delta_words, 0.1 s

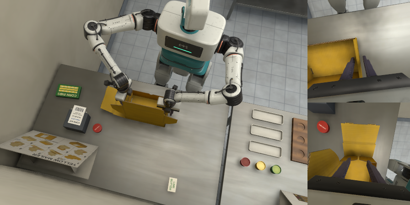R -157 1321 520, 0 100 0, 32 0 95, 64. L 90 1382 459, 0 100 0, 97 0 -23, 33. Base. Camera 2272, 0 93 35, 100 0 0

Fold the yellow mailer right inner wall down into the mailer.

R left 22 up 16 away 7 cw 14 close 14 L left 1 up 34 tipaway 0 close 3 B500500500
